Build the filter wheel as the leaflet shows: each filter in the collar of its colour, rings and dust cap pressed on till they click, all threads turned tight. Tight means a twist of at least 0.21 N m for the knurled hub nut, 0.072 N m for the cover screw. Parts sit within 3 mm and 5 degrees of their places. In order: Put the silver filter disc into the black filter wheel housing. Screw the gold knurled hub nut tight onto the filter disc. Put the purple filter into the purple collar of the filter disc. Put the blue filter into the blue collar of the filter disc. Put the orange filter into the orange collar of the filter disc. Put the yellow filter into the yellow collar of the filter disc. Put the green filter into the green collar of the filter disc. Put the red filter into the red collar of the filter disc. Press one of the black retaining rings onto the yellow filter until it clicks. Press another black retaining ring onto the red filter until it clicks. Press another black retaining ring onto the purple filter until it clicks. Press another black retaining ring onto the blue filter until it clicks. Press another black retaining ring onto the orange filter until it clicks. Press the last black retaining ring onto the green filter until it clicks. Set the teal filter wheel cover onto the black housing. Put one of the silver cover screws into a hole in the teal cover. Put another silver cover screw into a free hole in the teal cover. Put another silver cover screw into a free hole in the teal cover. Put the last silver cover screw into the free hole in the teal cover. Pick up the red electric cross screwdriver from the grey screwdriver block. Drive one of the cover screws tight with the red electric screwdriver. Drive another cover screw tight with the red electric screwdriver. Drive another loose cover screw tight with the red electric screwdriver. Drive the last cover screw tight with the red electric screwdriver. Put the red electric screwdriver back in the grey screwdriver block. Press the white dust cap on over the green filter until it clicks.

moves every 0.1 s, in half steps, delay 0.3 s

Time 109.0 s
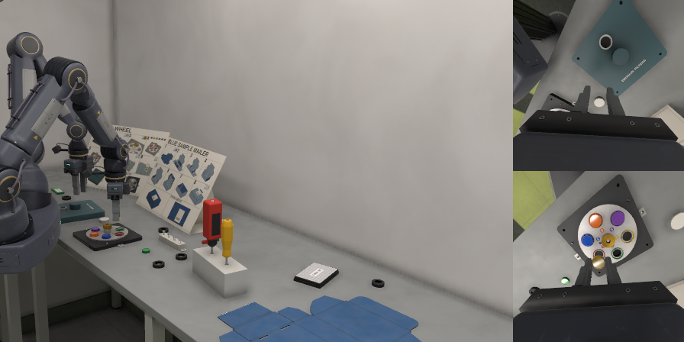C514 R388648662500600500481500598024e368530614 L345641706500600500532500595030e307514698

R489506512
R496500500
hold
hold
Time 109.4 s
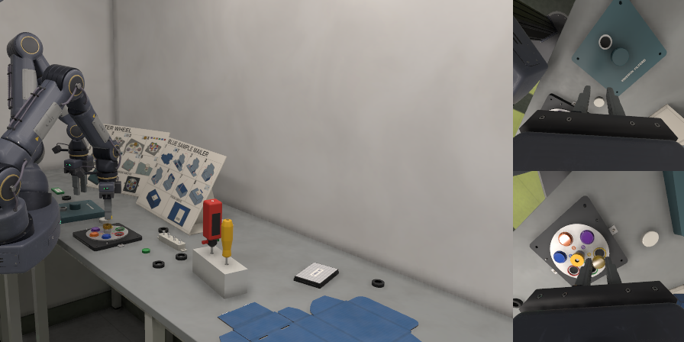C514 R378652675500600500481500598024e363535624 L345641706500600500532500595030e307514698

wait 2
R501498497
L501500497
R500500496
hold
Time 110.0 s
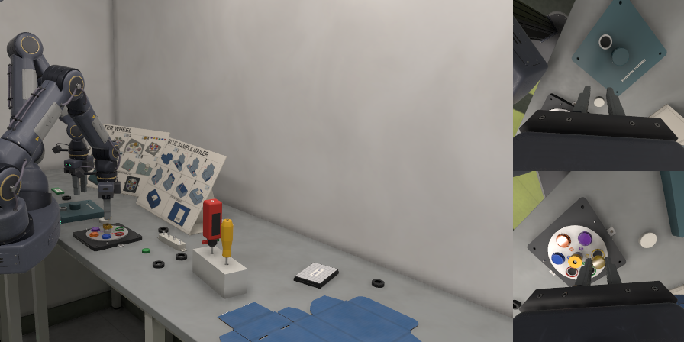C514 R378652675500600500481500598024e363535624 L345641706500600500532500595030e307514698

hold
R499516498 L498498497
R499532498
R499534498
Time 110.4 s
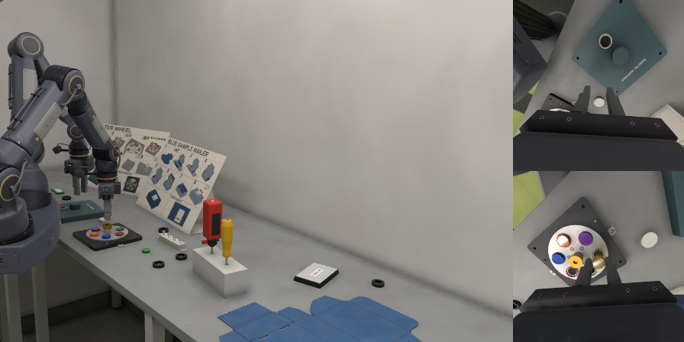C514 R378652675500600500481500598024e363535624 L345641706500600500532500595030e307514698

R499524498 L499498498
hold
R498504497
hold
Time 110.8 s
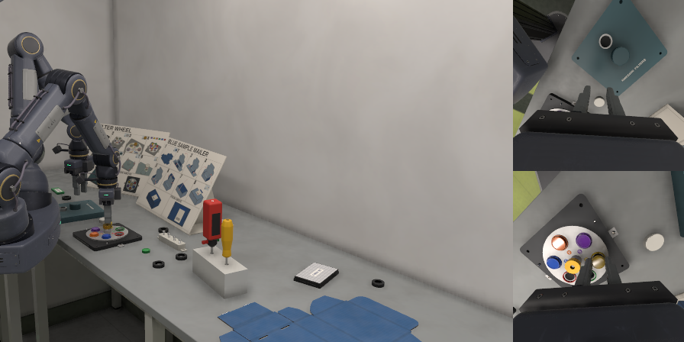C514 R378658675500600500481500598024e364538627 L345641706500600500532500595030e307514698

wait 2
R499500498
R499502498
R499504498
R499504498
hold
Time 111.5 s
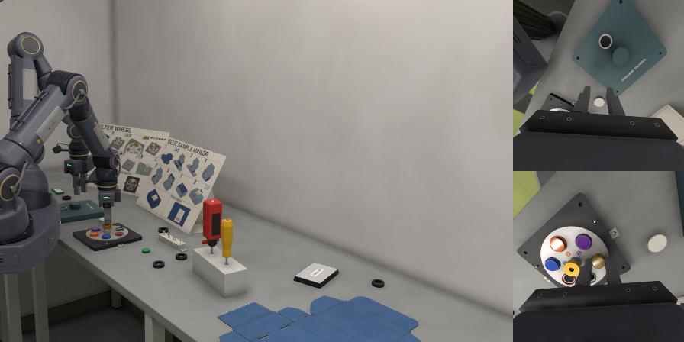C514 R378659675500600500481500598024e364539628 L345641706500600500532500595030e307514698

hold
hold
R498500497500500500510
R498500497500500500506
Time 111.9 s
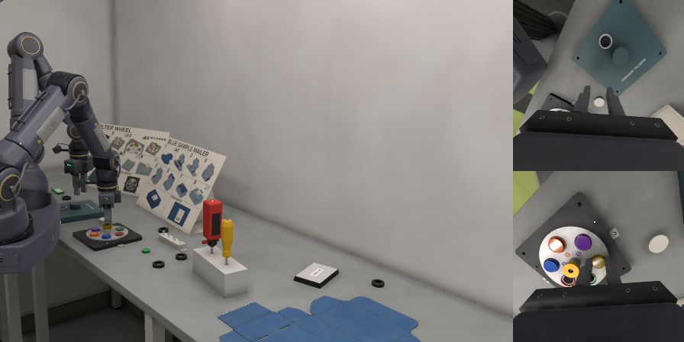C514 R378660675500600500481500598024e364539628 L345641706500600500532500595030e307514698

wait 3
R499498498
R499486498
R499464498
R499456498
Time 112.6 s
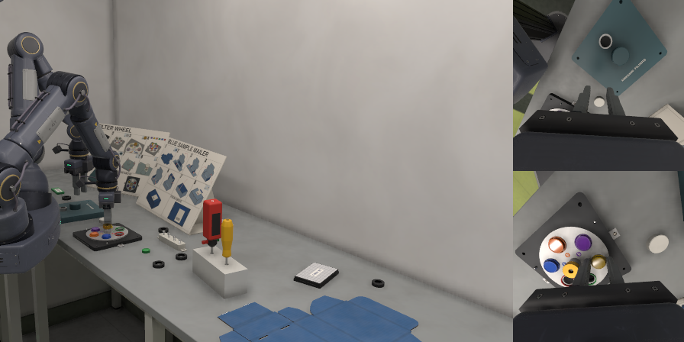C514 R378660675500600500481500598030e364539628 L345641706500600500532500595030e307514698

R498468497
R500478486
R502472466
R505468437
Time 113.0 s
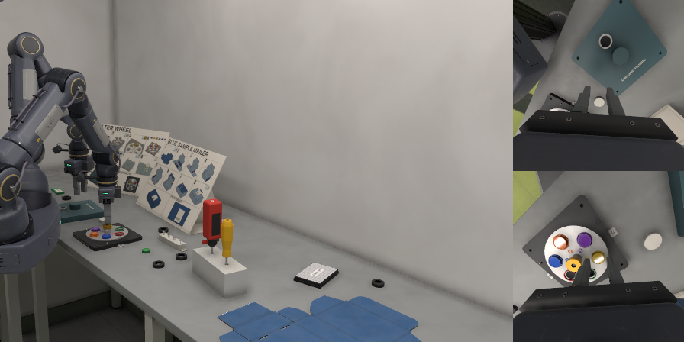C514 R378654675500600500481500598030e363536626 L345641706500600500532500595030e307514698

R506476410
R508486395
R507494390
R509498392
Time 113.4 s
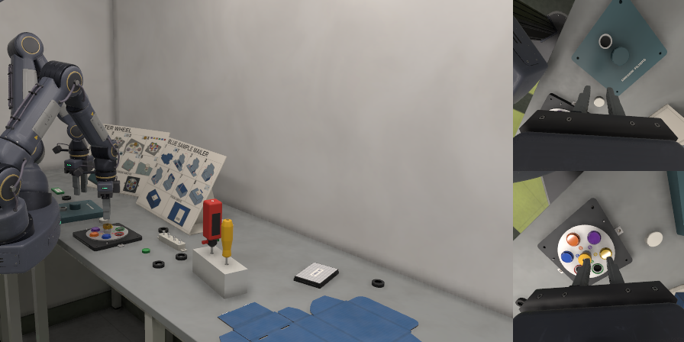C514 R379649668500600500481500598030e363531619 L345641706500600500532500595030e307514698

R507500390
R509500392
R507502393
R507504405
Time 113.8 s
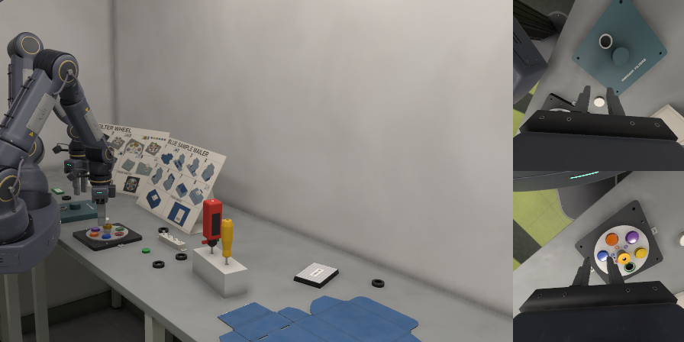C514 R381647646500600500481500598030e365523606 L345641706500600500532500595030e307514698

R503508431
R502508458
R500504481
R500500496
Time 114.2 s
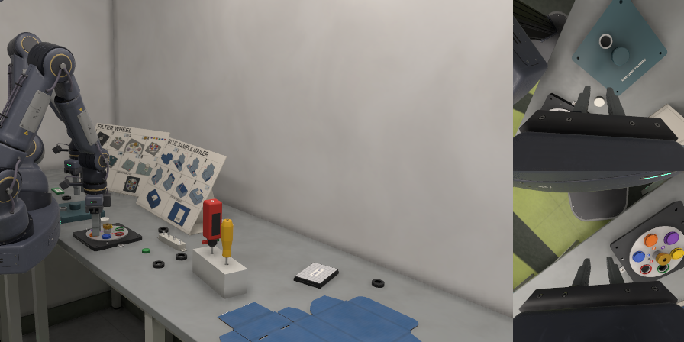C514 R383648625500600500481500598030e367519594 L345641706500600500532500595030e307514698

hold
hold
B500497503
B500488513
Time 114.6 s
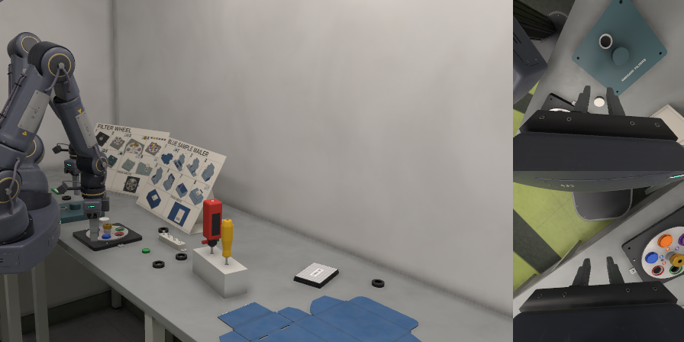C514 R383649619500600500481500598030e368519592 L345641706500600500532500595030e307514698

B500475528
B500463543
B500452555
B501443564
B502438570
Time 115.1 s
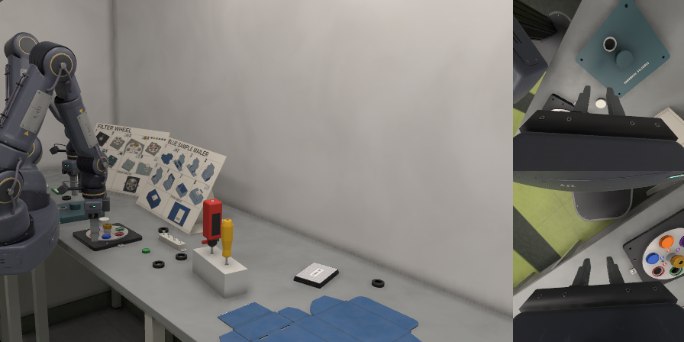C514 R384649618500600500477500597030e369519589 L343641703500600500528500596030e305514693

B502435574
B502435575
B502437572
B502441568
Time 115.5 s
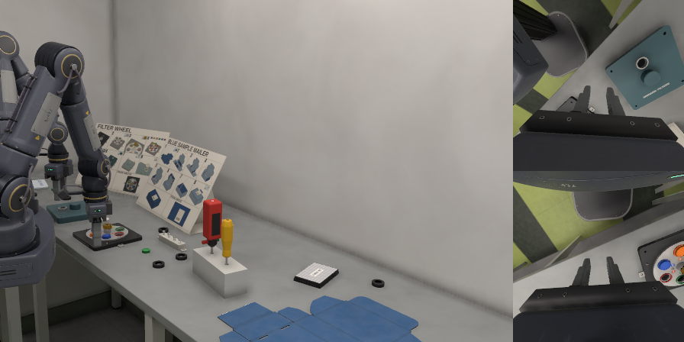C514 R388649609500600500460500592030e379519578 L332641685500600500511500599030e297514669

B501450558
B501460546
B500472532
B500485517
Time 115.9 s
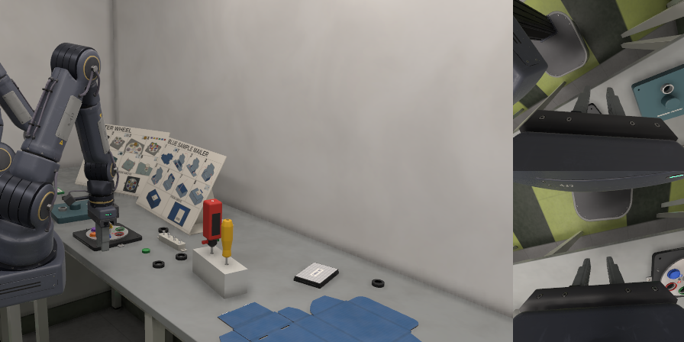C514 R395649600500600500442500581030e392519569 L325640663500600500490500599030e293514640

hold
hold
hold
hold
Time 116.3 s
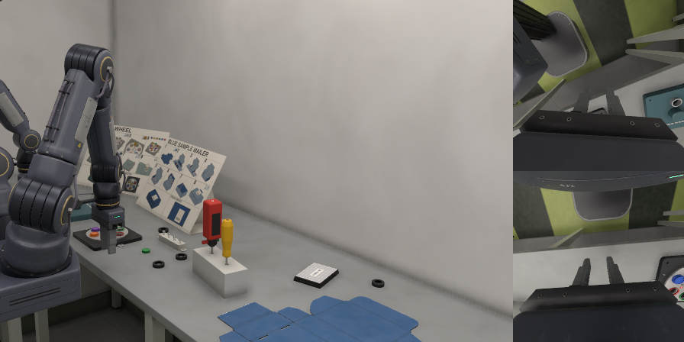C514 R399649596500600500434500575030e400519565 L323640652500600500480500598030e294514626

hold
R500500496 L526500501500504500511
R498500496 L552504504500508500500
L580508508500514500500
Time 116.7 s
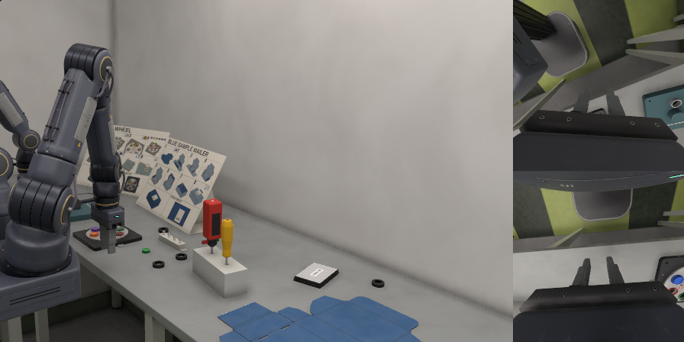C514 R399649597500600500434500575030e400519565 L323641653500600500480500598030e294514626

L597508510500516500500
L605508509500516500500
L609508509500516498500
L608510507500518498500
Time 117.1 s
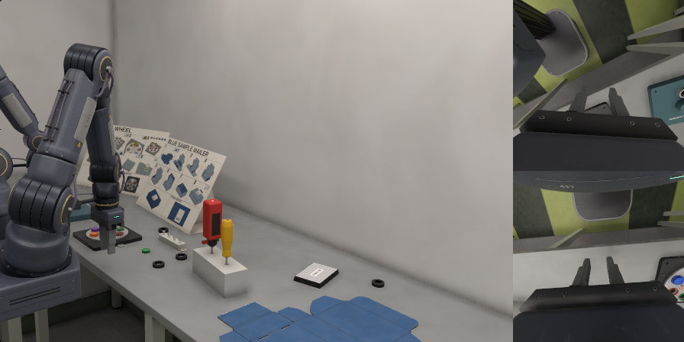C514 R399649596500600500434500575030e400519565 L333642654500600500486500599041e301515633

L604510503500518498500
L606508495502518500500
L606508487502518500500
L603508479500518498500
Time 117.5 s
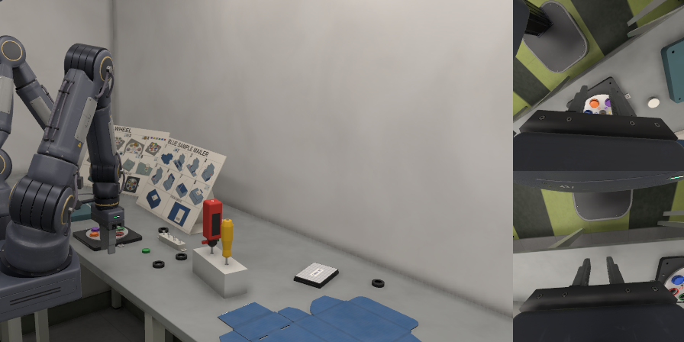C514 R399649597500600500434500575030e400519565 L355644656500600500498500600041e317518642

L603510471500518498500
L600510463500518498500
L596508456500518498500
L594508452500516500500
